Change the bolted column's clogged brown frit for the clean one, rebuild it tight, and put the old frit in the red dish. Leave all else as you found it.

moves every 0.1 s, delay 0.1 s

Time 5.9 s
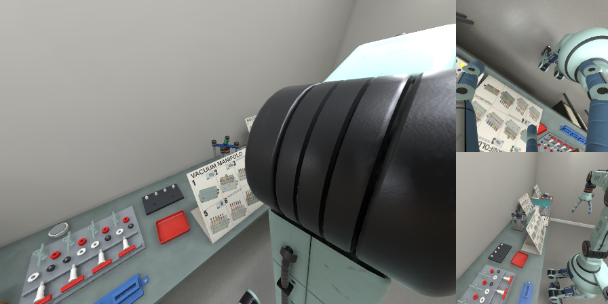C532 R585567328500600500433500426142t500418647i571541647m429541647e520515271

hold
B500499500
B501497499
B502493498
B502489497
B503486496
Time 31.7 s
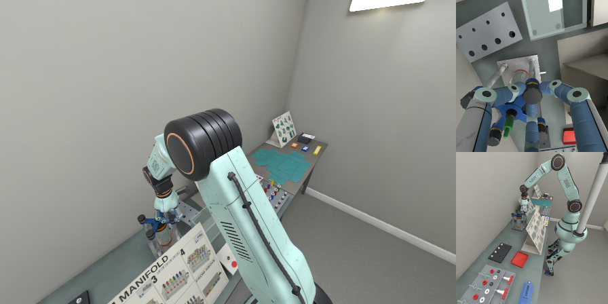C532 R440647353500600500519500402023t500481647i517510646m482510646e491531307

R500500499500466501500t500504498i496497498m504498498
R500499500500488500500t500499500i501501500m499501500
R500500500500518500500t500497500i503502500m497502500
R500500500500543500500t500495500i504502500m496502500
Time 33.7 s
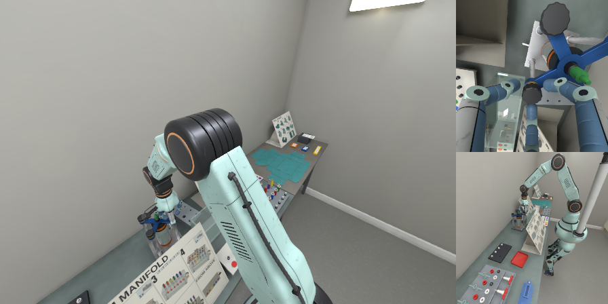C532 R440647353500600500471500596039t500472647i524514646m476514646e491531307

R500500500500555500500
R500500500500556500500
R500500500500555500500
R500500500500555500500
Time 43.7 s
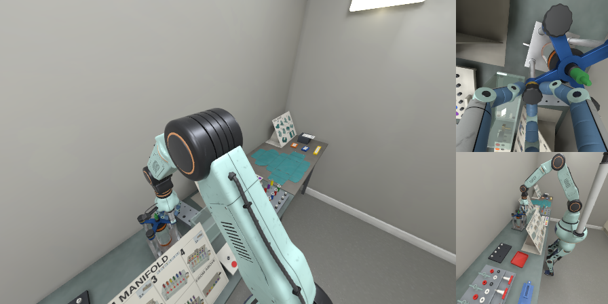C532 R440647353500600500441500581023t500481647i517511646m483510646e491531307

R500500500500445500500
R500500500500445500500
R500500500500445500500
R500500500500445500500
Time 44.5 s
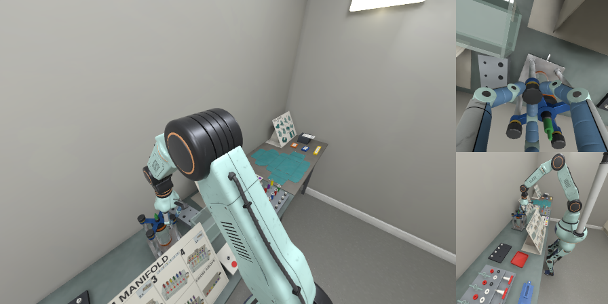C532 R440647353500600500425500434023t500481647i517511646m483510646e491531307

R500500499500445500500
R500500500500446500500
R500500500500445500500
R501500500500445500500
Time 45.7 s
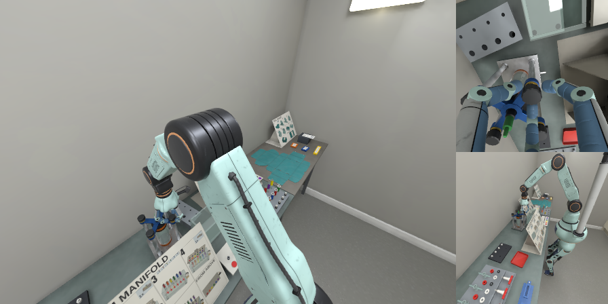C532 R440647353500600500487500401038t500473647i523513646m477514646e491531307

R500500500500555500500m499500500
R500500500500555500500
R500500500500555500500
R500500500500556500500
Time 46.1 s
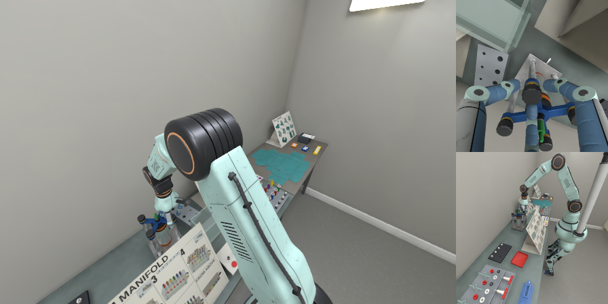C532 R440647353500600500424500435039t500472647i524514646m476514646e491531307

R500500500500555500500
R500500500500555500500
R500500500500556500500
R500500500500555500500
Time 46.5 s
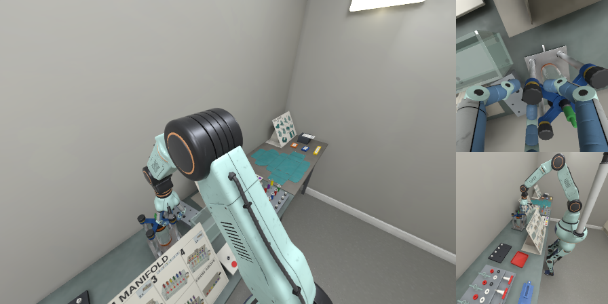C532 R440647353500600500401500513039t500472647i524514646m476514646e491531307

R500500500500554500500
R500500500500555500500
R500500500500555500500
R500500500500555500500
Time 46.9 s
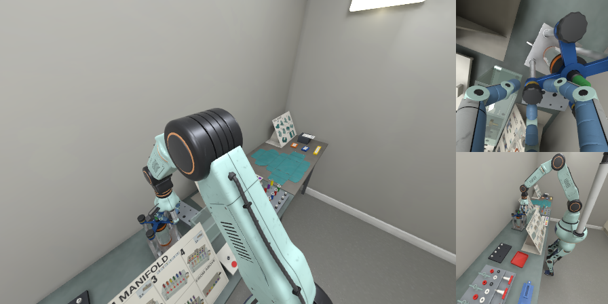C532 R440647353500600500443500582039t500472647i524514646m476514646e491531307

R500500500500555500500
R500500500500556500500
R500500500500555500500
R500500500500555500500
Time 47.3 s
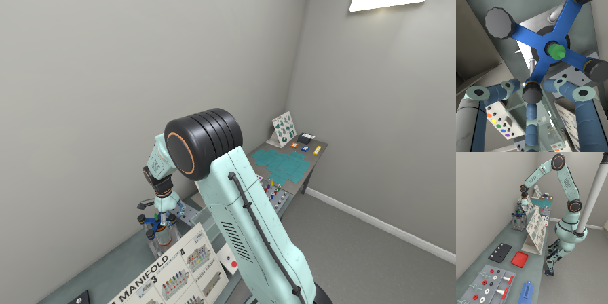C532 R440647353500600500523500597039t500472647i524514646m476514646e491531307

R500500500501555500500
R500500500501555500500
R500500500500555500500
R500500500500555500500
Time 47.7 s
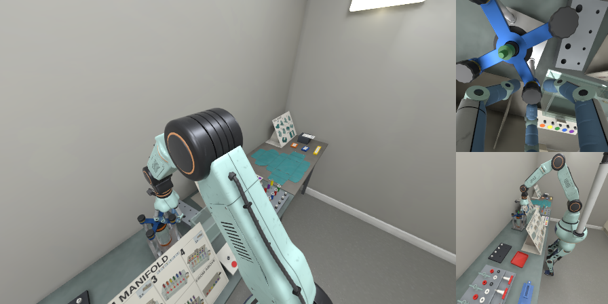C532 R440647353500600500588500548039t500472647i524514646m476514646e491531307

R500500500500555500500t500506500i497498501m504498501
R500500500500556500500
R500500500500552500500i496498500m504498500
R500500500500532500500t500506500i495497500m506497500
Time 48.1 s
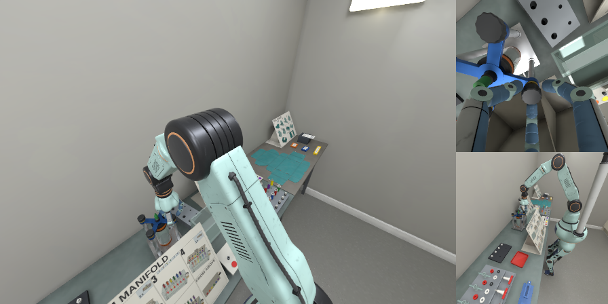C532 R440647353500600500595500468032t500477647i522513647m479512647e491531307

R500500500500511500500t500506500i495497500m506497500
Rt500501500i495497500m505497500
Rt500502499i499499499m502499499
R500500500500496500500t500508497i493496497m508495496
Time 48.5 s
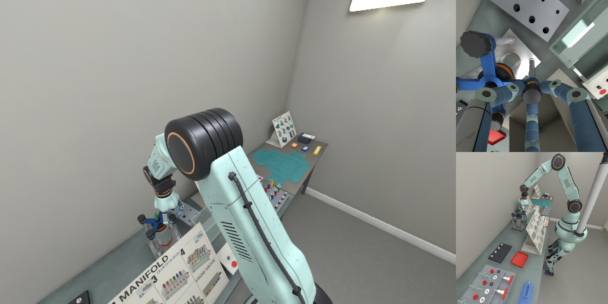C532 R440647353500600500587500451026t500479648i518511648m482511648e491531307

R500500500500477500500t500513494i487493493m514492492
R500500500500456500500t500516493i483490491m518490490
R500500500500448500500
R500499500500445500500
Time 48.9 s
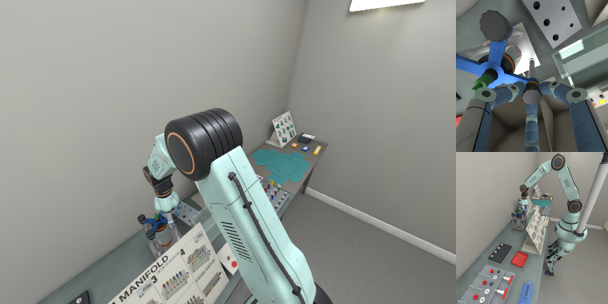C532 R440647353500600500600500492023t500480647i517511646m483510647e491531307

R500499500500445500500
R501499500500445500500
R501499500500445500500
R500499500500445500500
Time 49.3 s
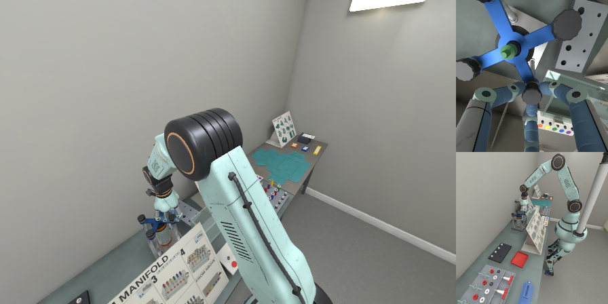C532 R440647353500600500573500568023t500480647i517510647m483510647e491531307

R500499500500445500500
R501499500500445500500
R501499500500446500500
R500499500500446500500
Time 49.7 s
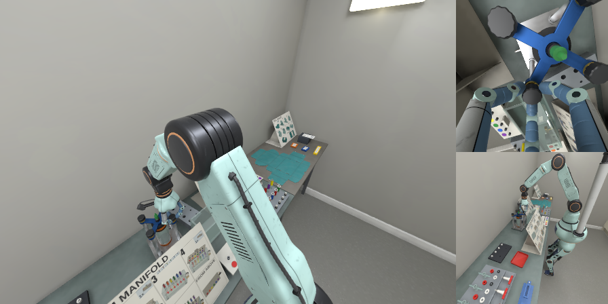C532 R440647353500600500499500600023t500480647i517510647m483510647e491531307

R500499500500445500500
R500499500500445500500i485489491
R500499500500445500500
R500499500500445500500
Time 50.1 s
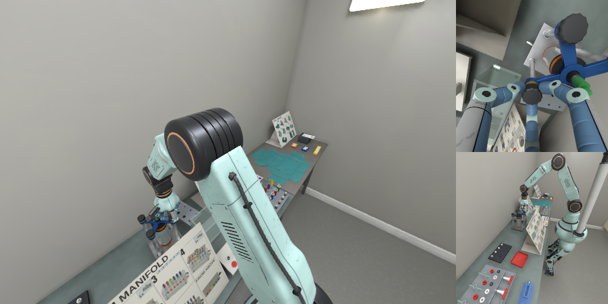C532 R440647353500600500425500567023t500481647i517510646m483510647e491531307

R500499500500445500500
R500499500500446500500
R500499500500445500500
R500499500500445500500
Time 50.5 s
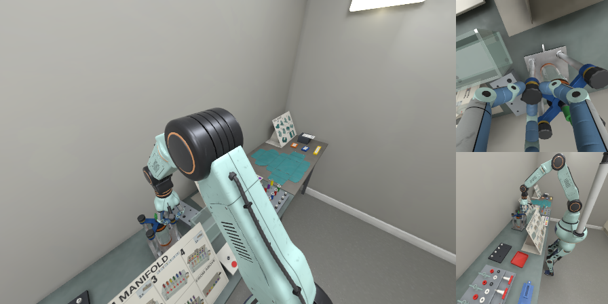C532 R440647353500600500400500490023t500480647i517510646m483510647e491531307

R500499500500446500500
R500499500500445500500
R500499500500445500500
R500500500500445500500
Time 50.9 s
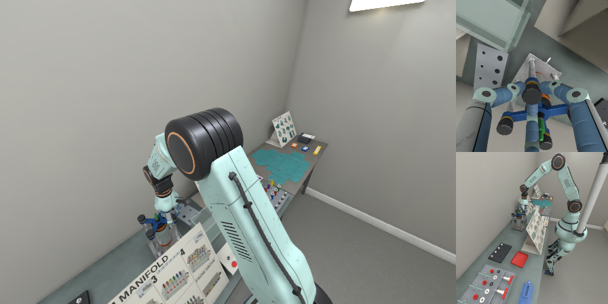C532 R440646353500600500440500420023t500480647i517510646m483510647e491531307

R500500500500445500500
R500500500501445500500
R500500499501446500500
R500499499500449500500
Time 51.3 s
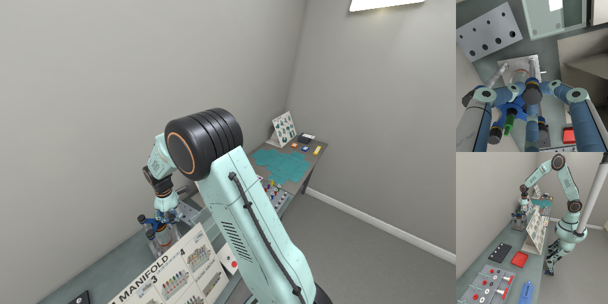C532 R440646353500600500518500402023t500480647i517510646m483510647e491531307

R500498500500468500500
R501497500
R500497500t500512495i487490493m514491493
R500498500500500500500t500510496i489492494m512492494
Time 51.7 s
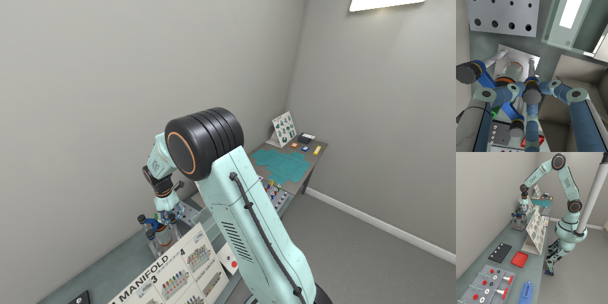C532 R440646353500600500554500416023t500480647i517510646m483510647e491530307

hold
hold
R500492500t500514493i485489491m516490491
R500483500t500515493i484489490m517490490
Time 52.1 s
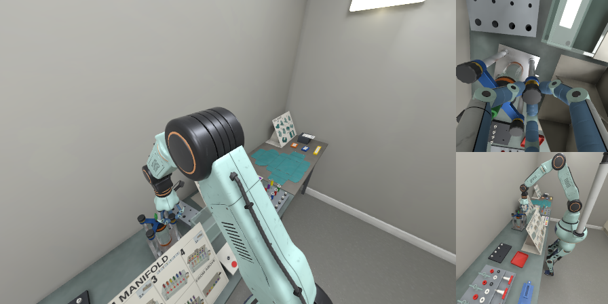C532 R440645353500600500554500416024t500480647i517510647m483510647e492530307

R500472500m517489490
R500464500t500517492i481488489m520488489
R500455500t500519491i479486487m522487487
R500449500t500521490i477485485m524485485
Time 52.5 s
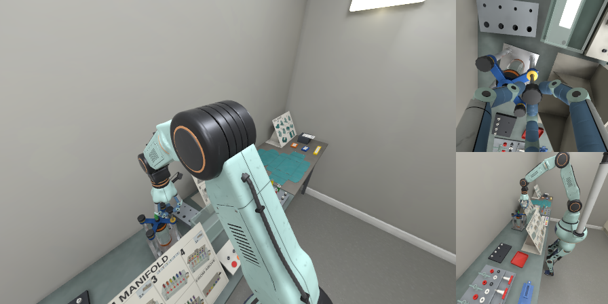C532 R440631353500600500554500416023t500480647i517510646m483510647e496527303

R499446501
R500447501
R500448500
R500451500
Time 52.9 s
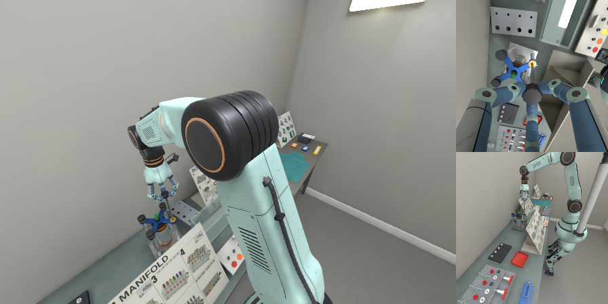C532 R440608353500600501554501416023t500481647i518508646m483510646e502522297

R500460502t500520490i475488485
R501469505499501500500
R502479509499508500500
R504488512500515500500
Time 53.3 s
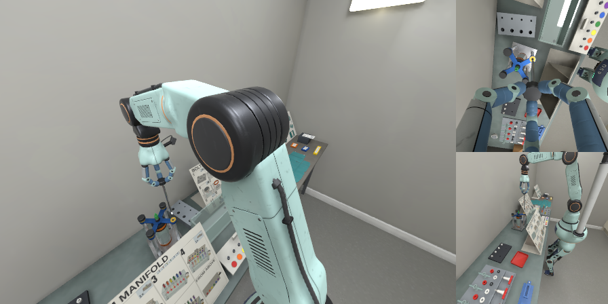C532 R440591354500600500552500415023t500481647i518508646m483510647e504520296

R506497514500518499500
R506503515500518499500
R505508515500518500500
R505511513500518500500
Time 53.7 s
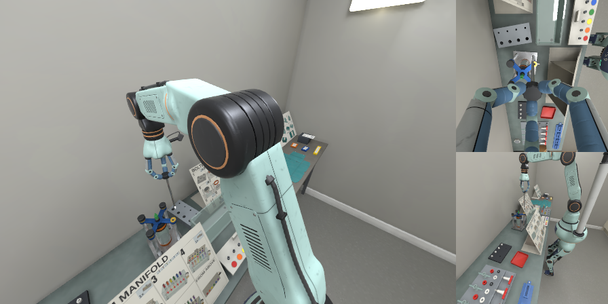C532 R443591360500600500528500404023t500481647i518508646m483510647e504522298

R505514511501518500500i475489485
R504514509501518500500
R504515508500518500500
R503516508500518500500
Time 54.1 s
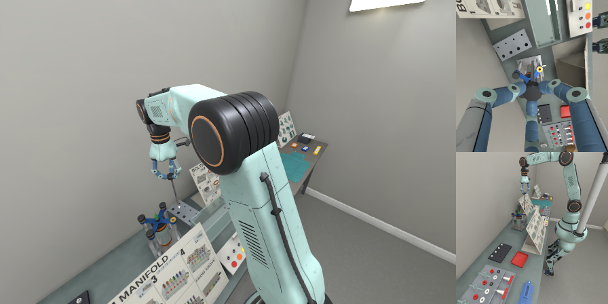C532 R445597365500600500500500400023t500481647i518509646m483510647e503523301

R502516507500518500500
R503516506500518500500
R503516506500518500500
R503515507501518500500i474489485
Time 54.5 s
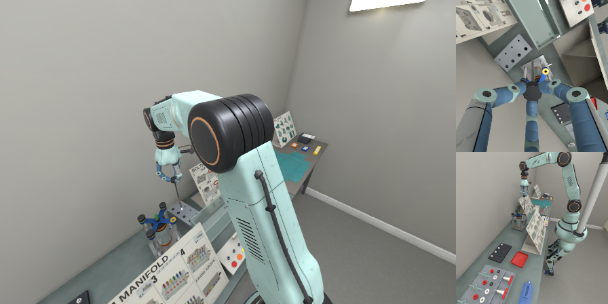C532 R446605368500600500469500405023t500481647i518509646m483510647e502525304

R503516507501518500500
R503516506500518500500
R502516506500518500500
R502516507500518500500
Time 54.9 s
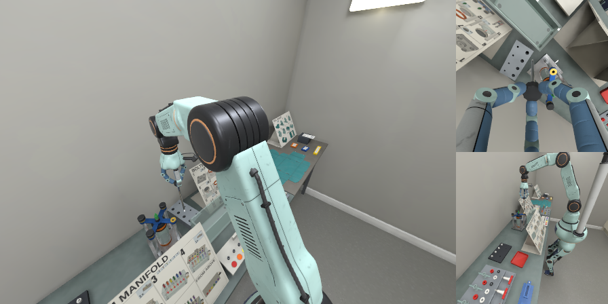C532 R447611371500600500447500415023t500482647i517510646m482509647e501526306

R503516507500518500500t500519490i475489485m526486484
R503516507500518500500
R503516506500518500500
R502516505500518500500
